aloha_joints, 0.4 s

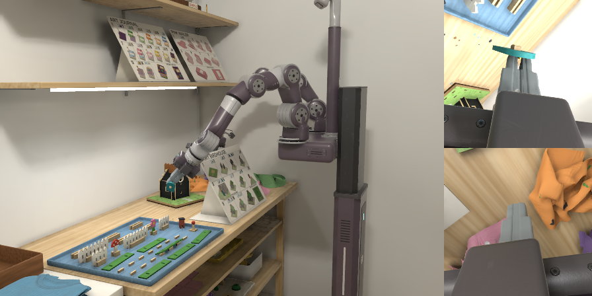R joints -19 34 34 72 -5 26 -45, 540 -30 183, 24 5 -97, 90 -38 20, 0. L joints 54 14 77 52 84 30 -6, 437 524 185, 68 9 -73, 60 50 62, 4. Torso joints 806. Base. Camera -447 1951 550, 42 -90 -14, -91 -42 -1
[0.950, 0.243, 1.347, 0.912, 1.458, 0.527, -0.106, 0.04, -0.334, 0.600, 0.591, 1.257, -0.079, 0.450, -0.784, 0.00, 0.806, 0.000, 0.000, 0.000]

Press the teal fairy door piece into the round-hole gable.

[0.890, 0.253, 1.246, 0.955, 1.221, 0.547, -0.132, 0.00, -0.402, 0.822, 0.476, 1.032, -0.122, 0.520, -0.992, 0.00, 0.806, 0.000, 0.000, 0.000]
